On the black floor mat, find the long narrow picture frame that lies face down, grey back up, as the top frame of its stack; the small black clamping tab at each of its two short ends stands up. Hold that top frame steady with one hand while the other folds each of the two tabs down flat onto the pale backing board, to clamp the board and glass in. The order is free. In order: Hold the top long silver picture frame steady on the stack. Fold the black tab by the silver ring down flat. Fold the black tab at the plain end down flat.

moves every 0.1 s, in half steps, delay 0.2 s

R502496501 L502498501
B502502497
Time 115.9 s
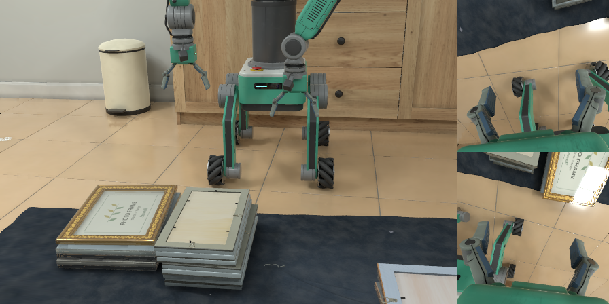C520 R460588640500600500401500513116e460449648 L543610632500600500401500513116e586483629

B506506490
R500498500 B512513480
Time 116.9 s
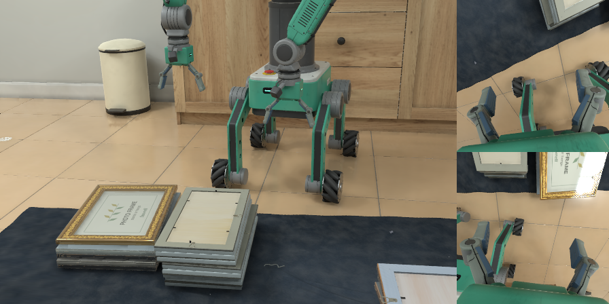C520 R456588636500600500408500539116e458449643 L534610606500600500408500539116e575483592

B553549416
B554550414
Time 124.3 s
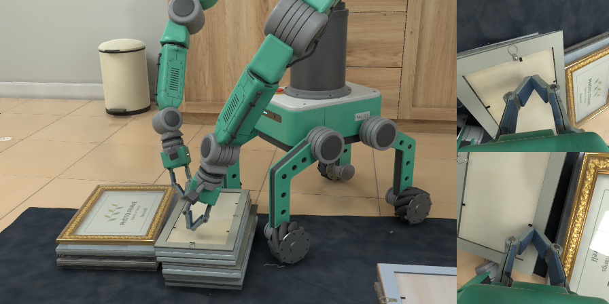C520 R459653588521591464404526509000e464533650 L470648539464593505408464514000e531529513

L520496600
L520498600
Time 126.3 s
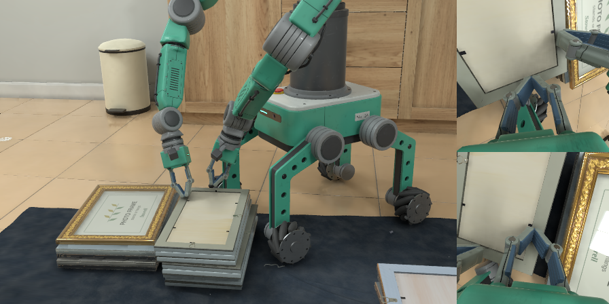C520 R459653588521591464404526509000e464533650 L481648598464593505408464514000e531541540

hold
L500514500500498500500
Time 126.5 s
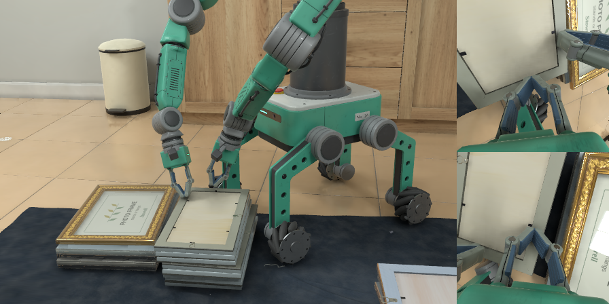C520 R459653588521591464404526509000e464533650 L481649598464593505408464514000e531541540

L498524499
L499524496
L500516494
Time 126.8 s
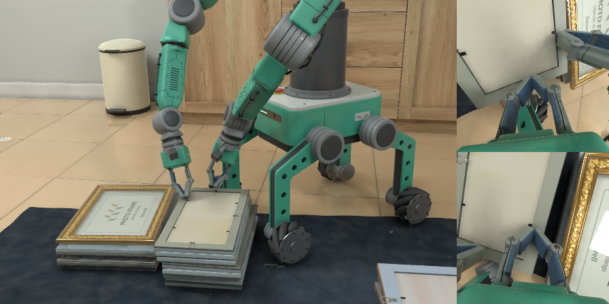C520 R459653588521591464404526509000e464533650 L480650597464593505408464513000e532542543

L500512492
L499510490
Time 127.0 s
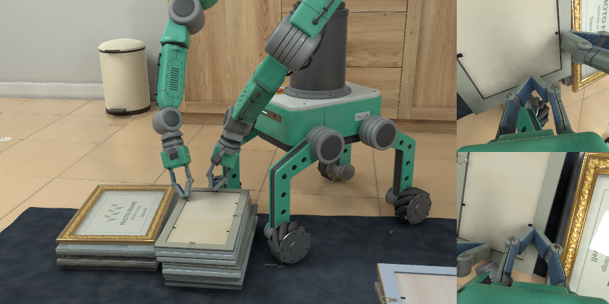C520 R459653588521591464404526509000e464533650 L480652597464593505408464513000e532542544

L499512490
L500514492
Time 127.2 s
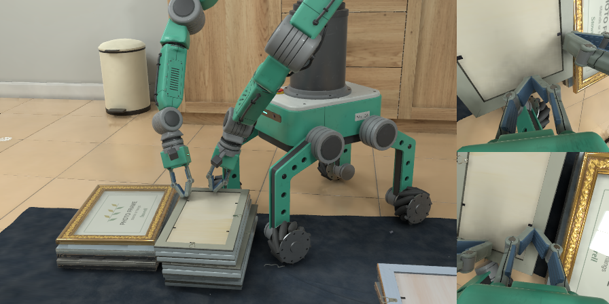C520 R459653588521591464404526509000e464533650 L480653597464593505408464513000e532542544

L501512496
L503510497
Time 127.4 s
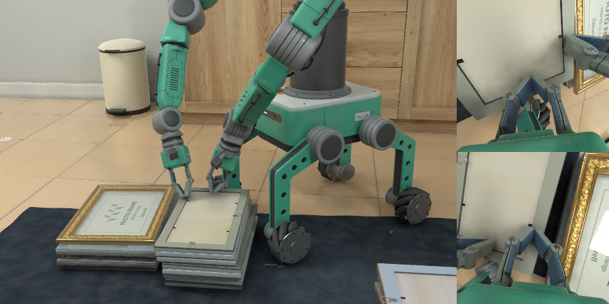C520 R459653588521591464404526509000e464533650 L480654596464593505408464513000e533543544

hold
hold
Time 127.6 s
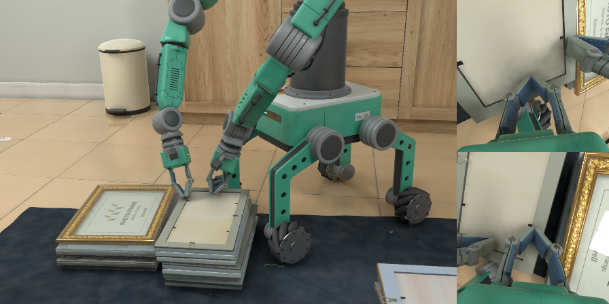C520 R459653588521591464404526509000e464533650 L480654596464593505408464513000e533543545

L501496498
R505508503 L502484499
R502498501 L502468501
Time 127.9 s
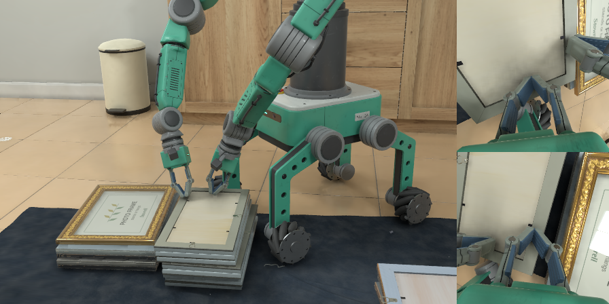C520 R459653588521591464404526509000e464533650 L480654596464593505408464513000e533543544

R500482500 L506454500
R497458503 L514442496
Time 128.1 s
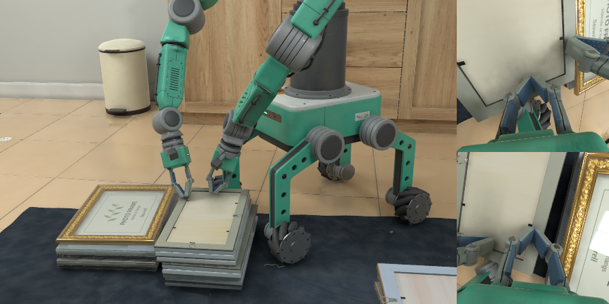C520 R459653588521591464404526509000e463532650 L480652595464593505408464513000e532541541

R489438507499498502540 L524434496501500502540e492478444
R475422523500498500540 L532430496500500500540e496480445
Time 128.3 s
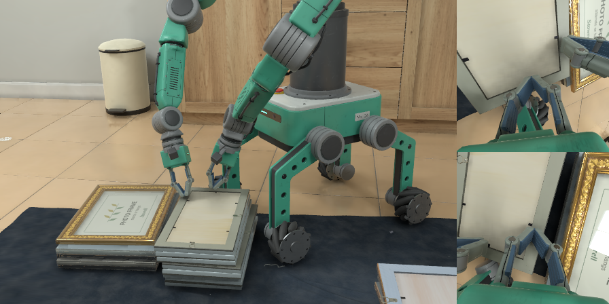C520 R459651589521591464404526509000e459528650 L481647595464593505408464513000e530539536

R465412534500500500540 L540432494500500500540
R453408543500500500540 L542432493500500500540
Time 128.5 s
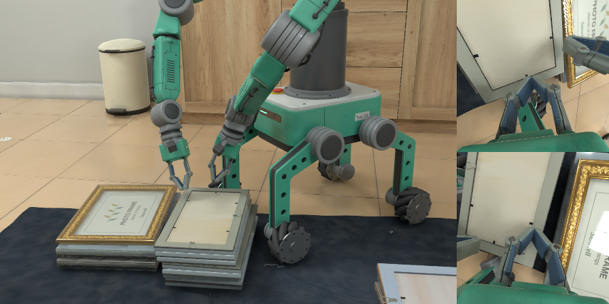C520 R458644590520591463403525508000e451519651 L484640595464593505408463513000e530537529

R453416543499500498540 L544438493500500500540
R458434538501500498540 L536452495500500500540
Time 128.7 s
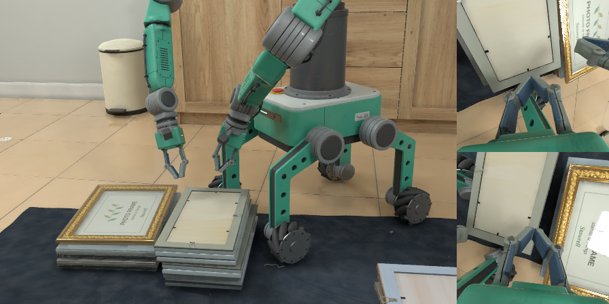C520 R453635594520591463403525509023e444508654 L488633594464593505408464513001e530535523

R472456526501498498540 L526468495500500500540
R487478514500498500540 L514484498500500500540
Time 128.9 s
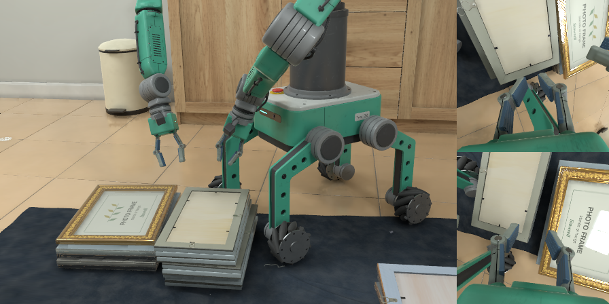C520 R448627598520591463404525509056e439501658 L492626594464593505408464513047e531533519

R495492505500500500527 L506496498500498500540
L502502499500500500529
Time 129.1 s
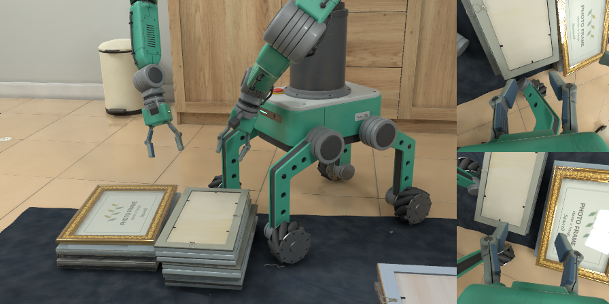C520 R446623601521591464404526508098e438499660 L494623594464593505408463513075e531532518

L502502499
hold
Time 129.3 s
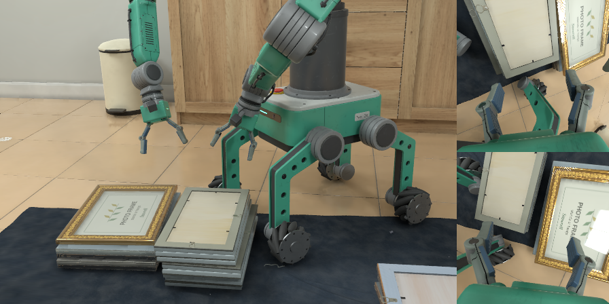C520 R445622601521591464404525508116e438498660 L494623594464593505408463512107e531532518

hold
hold
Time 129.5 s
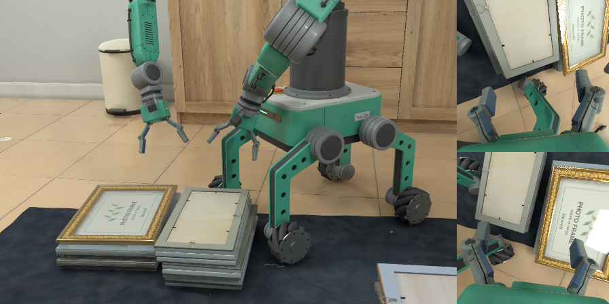C520 R445622601521591464404526508116e438498660 L494623594464593505408464513116e531532518

R502502499
hold
hold
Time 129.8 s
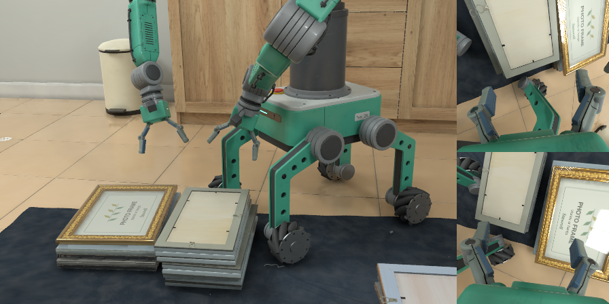C520 R445622601521591464404526508116e438499660 L494623594464593505408464513116e531532518

hold
hold
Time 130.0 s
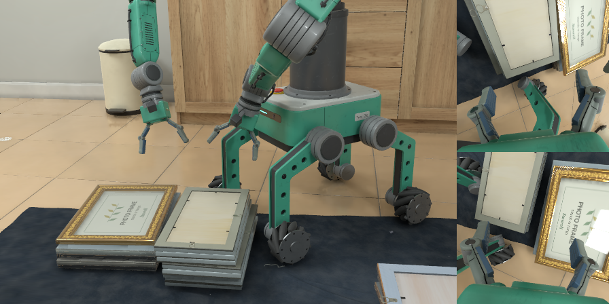C520 R445623601521591464404526508116e438499660 L494623594464593505408464513116e531532518

hold
hold
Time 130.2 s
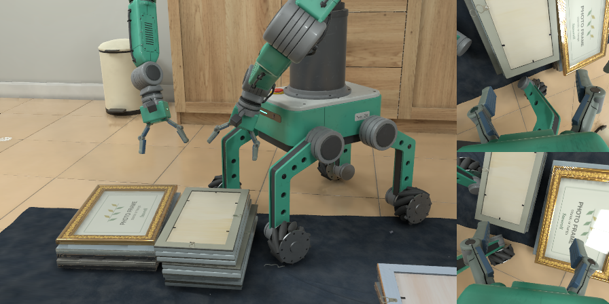C520 R445623601521591464404526508116e438499660 L494623594464593505408464513116e531532518

hold
hold
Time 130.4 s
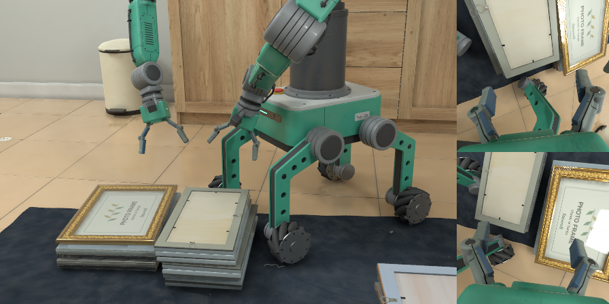C520 R445623601521591464404526508116e438499660 L494623594464593505408464513116e531532518

hold
hold
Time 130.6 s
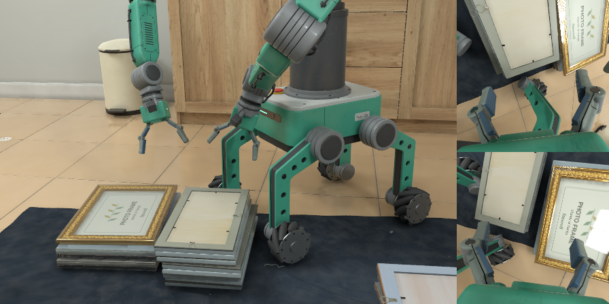C520 R445623601521591464404526508116e438499660 L494623594464593505408464513116e531532518

done
